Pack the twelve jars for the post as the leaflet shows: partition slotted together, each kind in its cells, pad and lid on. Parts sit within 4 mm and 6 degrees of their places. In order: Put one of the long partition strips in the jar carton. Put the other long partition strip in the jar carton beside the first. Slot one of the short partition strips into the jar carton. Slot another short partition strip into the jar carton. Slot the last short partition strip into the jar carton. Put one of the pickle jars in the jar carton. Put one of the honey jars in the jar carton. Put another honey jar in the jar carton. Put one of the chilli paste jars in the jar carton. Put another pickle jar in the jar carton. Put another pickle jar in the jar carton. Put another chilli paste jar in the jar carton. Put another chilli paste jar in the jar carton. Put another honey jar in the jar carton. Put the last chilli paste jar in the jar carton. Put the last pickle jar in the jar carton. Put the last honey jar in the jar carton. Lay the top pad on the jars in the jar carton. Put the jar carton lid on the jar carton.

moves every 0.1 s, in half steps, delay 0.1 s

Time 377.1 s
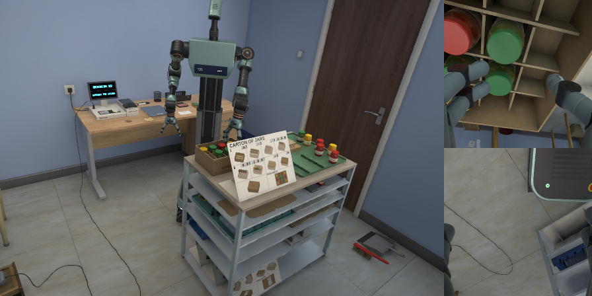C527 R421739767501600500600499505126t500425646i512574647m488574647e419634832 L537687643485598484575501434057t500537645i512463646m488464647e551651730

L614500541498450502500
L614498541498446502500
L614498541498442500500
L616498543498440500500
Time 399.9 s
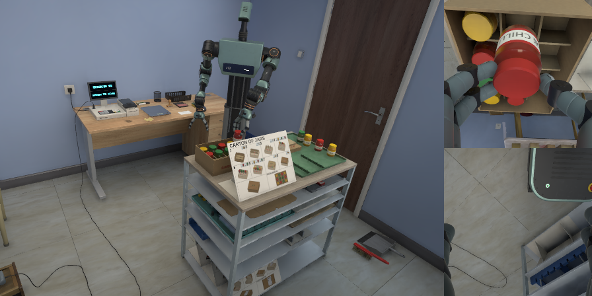C527 R472739808501600500600499492126t500425646i512574647m488574647e479634872 L541675655472594481556501417039t500528645i512472646m488473646e577637741

L502496502
L502496502
L504496502
hold
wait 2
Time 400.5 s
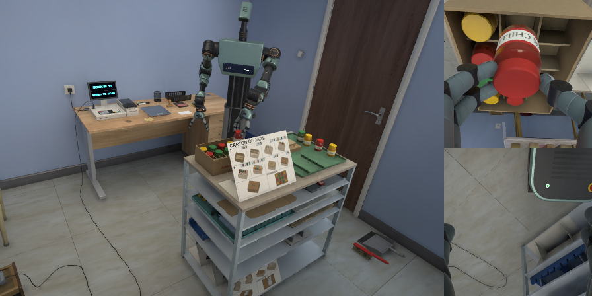C527 R472739808501600500600499492126t500425646i512574647m488574647e479634872 L541675655472594481556501417039t500528645i512472646m488473646e578637741

L502508500
L502520498500500498500
L502536500
L502550500
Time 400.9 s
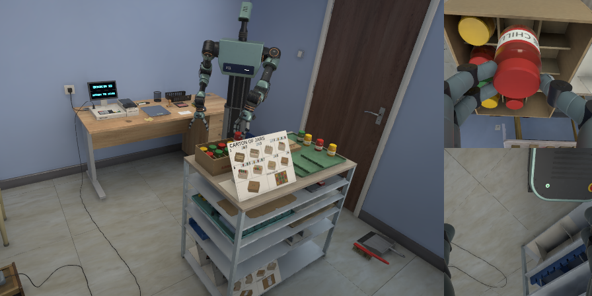C527 R472739808501600500600499492126t500425646i512574647m488574647e479634872 L541680654472594481556500417039t500528645i512472646m488473646e578638741

L504562502
L502564502
L502562502
L502556502
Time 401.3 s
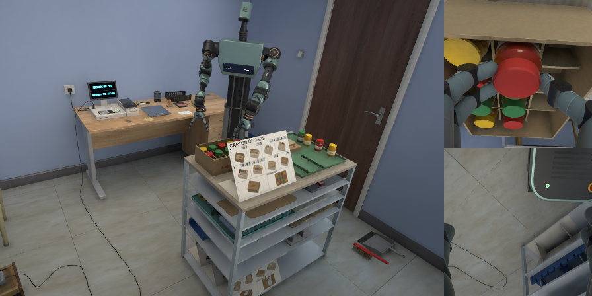C527 R472739808501600500600499492126t500425646i512574647m488574647e479634872 L542695654472594482556500417039t500528645i512472646m488473646e579639742

L502540502
L500528504t500485496i500513497m500513497
L500510502t500495499i500504499m500504499
Lt500501500i500499500m500499500
